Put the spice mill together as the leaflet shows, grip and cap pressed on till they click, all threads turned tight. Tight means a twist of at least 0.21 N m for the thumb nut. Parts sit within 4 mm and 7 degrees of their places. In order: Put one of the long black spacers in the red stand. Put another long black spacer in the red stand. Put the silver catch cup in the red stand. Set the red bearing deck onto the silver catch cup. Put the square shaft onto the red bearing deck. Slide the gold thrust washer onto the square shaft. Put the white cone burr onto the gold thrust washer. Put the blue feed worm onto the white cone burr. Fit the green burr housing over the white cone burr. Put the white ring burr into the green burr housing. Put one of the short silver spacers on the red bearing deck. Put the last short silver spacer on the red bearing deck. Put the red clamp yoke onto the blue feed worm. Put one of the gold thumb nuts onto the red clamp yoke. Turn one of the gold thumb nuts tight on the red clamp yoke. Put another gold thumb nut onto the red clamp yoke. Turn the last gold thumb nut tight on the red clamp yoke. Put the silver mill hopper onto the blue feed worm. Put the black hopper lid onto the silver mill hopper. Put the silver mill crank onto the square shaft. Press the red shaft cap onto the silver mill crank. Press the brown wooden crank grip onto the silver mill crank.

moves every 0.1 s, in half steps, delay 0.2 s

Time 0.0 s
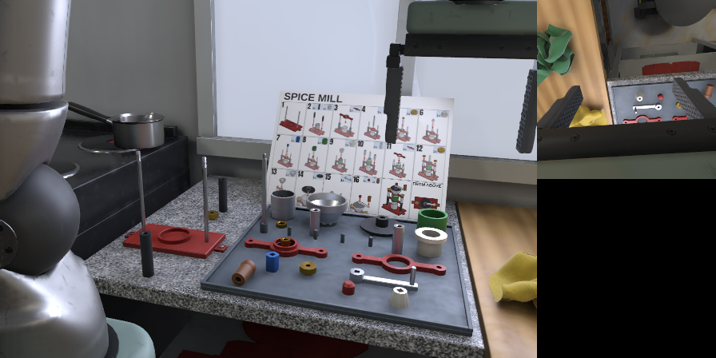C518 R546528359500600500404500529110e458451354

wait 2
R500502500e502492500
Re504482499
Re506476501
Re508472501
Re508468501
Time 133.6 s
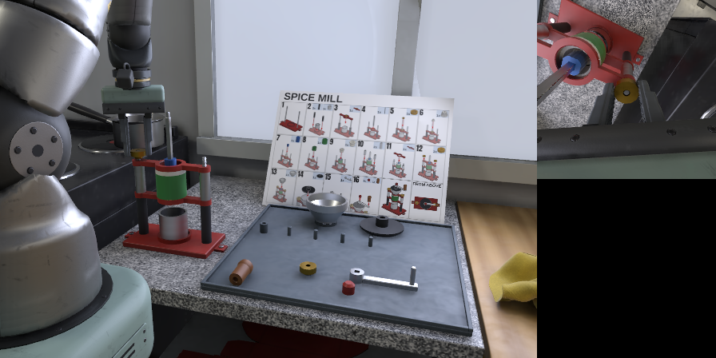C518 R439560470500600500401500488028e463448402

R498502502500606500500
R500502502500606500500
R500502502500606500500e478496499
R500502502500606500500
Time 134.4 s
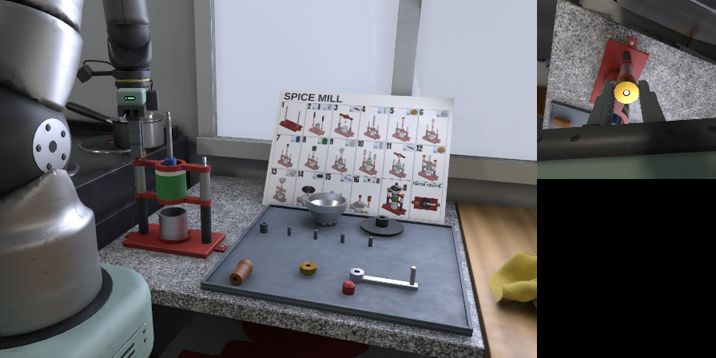C518 R438560471500600500495500600028e449444401

R500504500500606500500
R500504500500606500500e480500501
R500504500500604500500
R500504500500570500500
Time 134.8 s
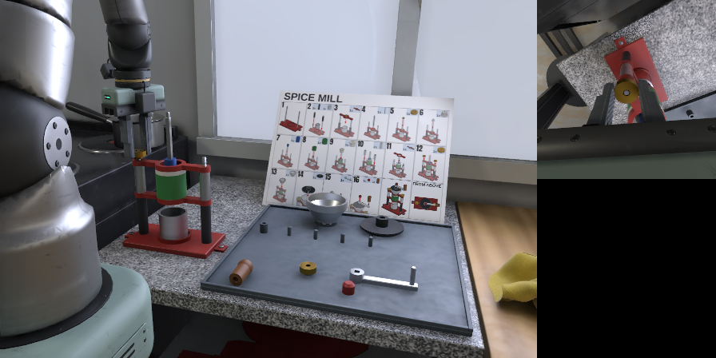C518 R438560471500600500570500572028e442444401

R500504500500526500500
hold
hold
R500500500500500500500
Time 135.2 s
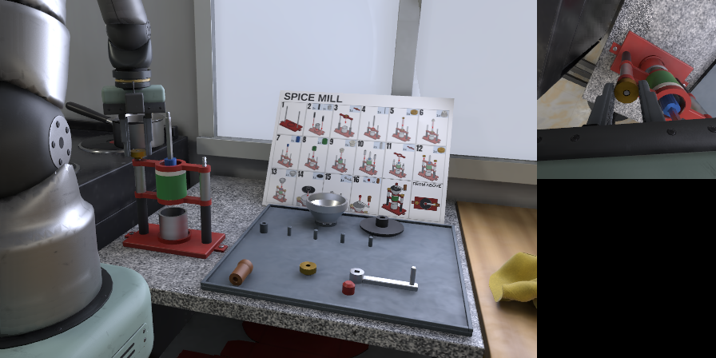C518 R438560471500600500596500527028e439444401

hold
hold
hold
R500500500500500500510
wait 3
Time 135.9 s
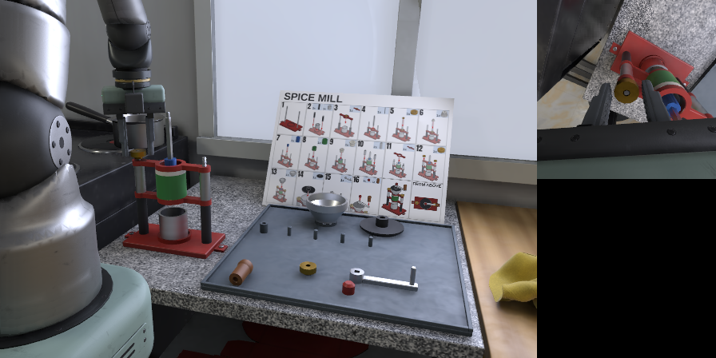C518 R438560471500600500596500527038e439444401

R500500500500488500500
R500502500500448500500
R500502500500410500500
R500502500500396500500
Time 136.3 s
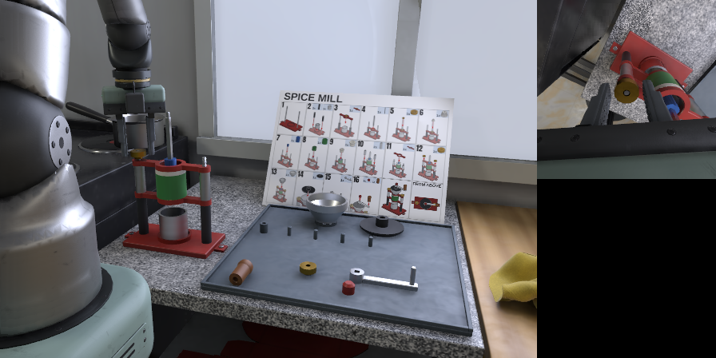C518 R438560471500600500593500536038e440444401

R500502500500394500500
R500500500500394500500
R500500500500394500500
R500500500500394500500e533504501
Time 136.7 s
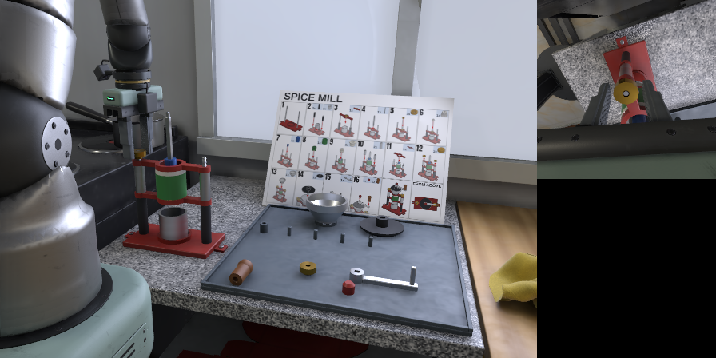C518 R438560471500600500540500592038e444444401

R500500500500394500500
R500500500500394500500
R500500498500394500500
R500500500500394500500
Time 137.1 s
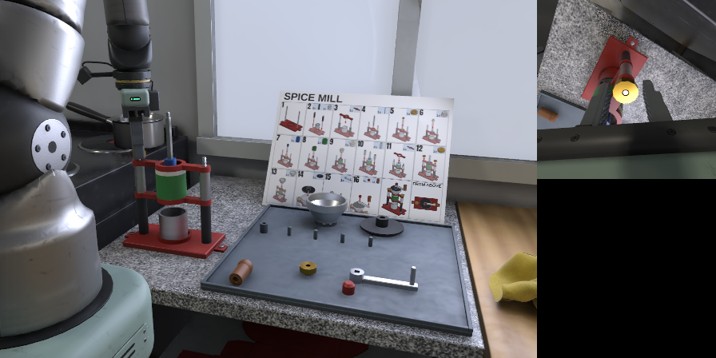C518 R438560471500600500460500592038e451445401

R500500500500394500500
R500500500500394500500e537510504
R500500500500394500500
R502500500500394500500
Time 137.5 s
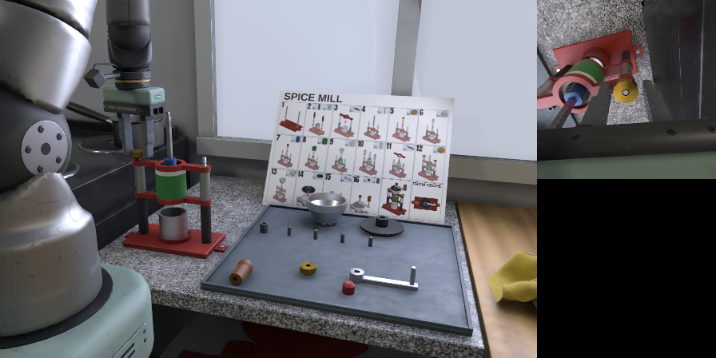C518 R438560471500600500403500523038e459446402

R498500500500394500500
R500500500500394500500
R500500500500394500500e541518504
R500500500500394500500
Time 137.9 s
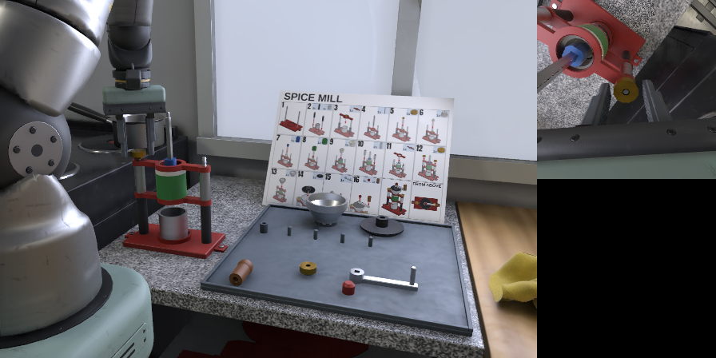C518 R438560471500600500411500453038e464448402

R500500500500394500500
R500500500502394500500
R500500500502394500500e545526505
R500500500500394500500
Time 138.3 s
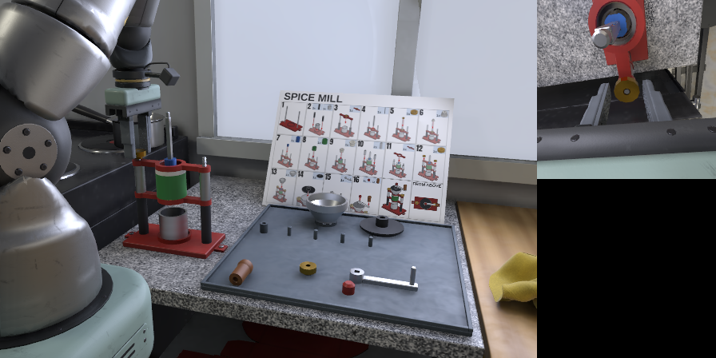C518 R438560471500600500474500403038e473452403

R500500500500394500500
R500500500500394500500
R500502500500394500500
R500502500500394500500
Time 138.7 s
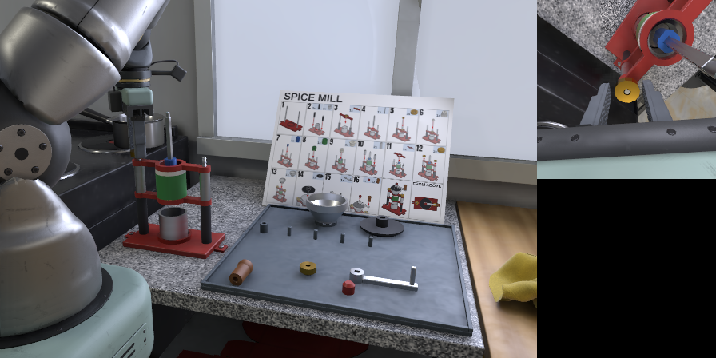C518 R438560471500600500553500415038e483458405

R500500500500404500500e537536506
R500500500500444500500
R500500500
R498500500500498500500
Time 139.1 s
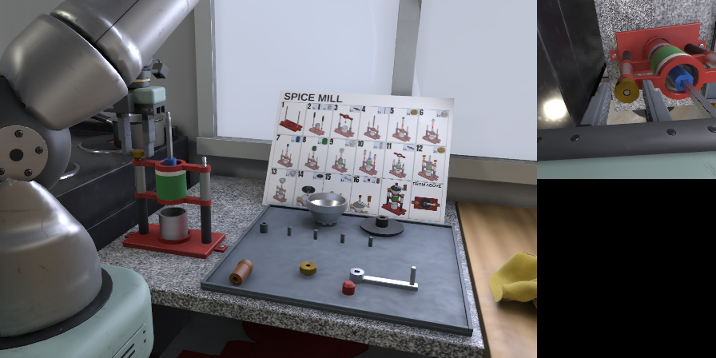C518 R438560471500600500596500473038e491466406

R500500500
hold
R500500500500500500462
R500500500
hold
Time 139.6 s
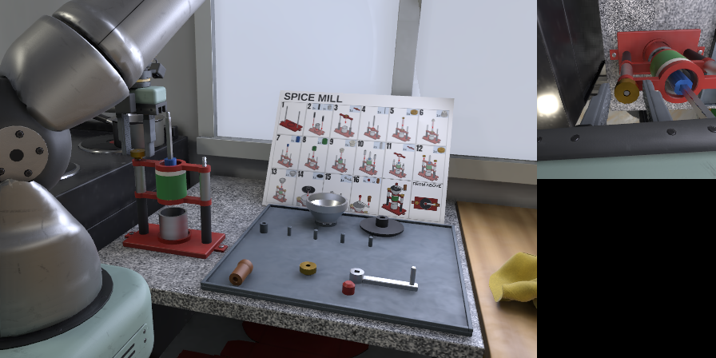C518 R438560471500600500597500476038e492467407

hold
R500500500500512502500
R500500500500550502500
R500500500500588500500
